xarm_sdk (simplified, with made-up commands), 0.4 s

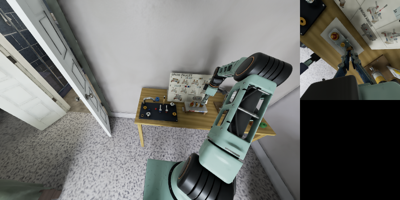R 582 -244 109, 1 -1 -100, 90 -43 1, 8. Base. Camera -6 145 739, 67 7 -74, 10 -99 0
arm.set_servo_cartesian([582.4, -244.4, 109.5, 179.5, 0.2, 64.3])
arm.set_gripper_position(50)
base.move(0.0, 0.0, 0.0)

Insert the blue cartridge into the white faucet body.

arm.set_servo_cartesian([584.4, -245.4, 112.4, 179.4, -0.3, 65.2])
arm.set_gripper_position(3)
